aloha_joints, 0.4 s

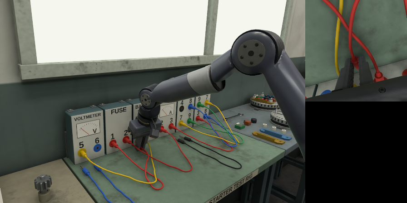R joints -25 47 66 -7 49 19, 627 238 22, 32 5 -95, -15 99 0, 12. Torso joints 388. Base. Camera -78 557 423, 85 -44 -28, -45 -89 3
[-0.429, 0.824, 1.145, -0.119, 0.859, 0.339, 0.11, 0.388, 0.000, 0.000, 0.000]

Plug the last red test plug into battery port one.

[-0.431, 0.812, 1.143, -0.123, 0.871, 0.342, 0.00, 0.388, 0.000, 0.000, 0.000]
